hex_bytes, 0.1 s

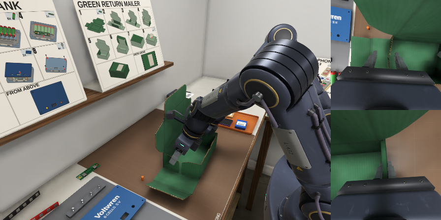R 138 570 854, -46 86 23, 44 0 90, 9. L 42 500 631, -35 92 18, 46 0 89, 50. Base. Camera 593, 0 45 89, 100 0 0

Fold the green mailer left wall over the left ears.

800800800800800800ED27F46E67DC7FD7578098B6800800800
